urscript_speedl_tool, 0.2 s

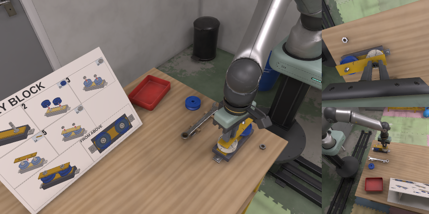R 165 582 430, 0 100 0, -81 0 -59, 16. Camera 662, -5 72 69, 100 6 0

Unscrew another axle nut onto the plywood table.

speedl(in_tool([0.000, 0.000, 0.000, 0.00, 0.00, -2.20]), a=5)
rq_move(226)
